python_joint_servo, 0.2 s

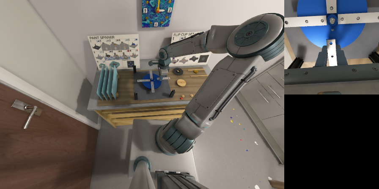R joints 42 35 60 118 -40 51 -56, 487 36 91, 0 -1 -100, 99 12 0, 19. Torso joints 514. Base. Camera -8 154 660, 51 3 -86, 5 -100 0
arm.servo_j([0.741, 0.609, 1.049, 2.063, -0.703, 0.883, -0.979])
arm.gripper.move(0.019)
torso.move(0.514)
base.move(0.000, 0.000, 0.000)

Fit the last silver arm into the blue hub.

arm.servo_j([0.688, 0.626, 1.047, 2.040, -0.704, 0.890, -0.966])
arm.gripper.move(0.011)
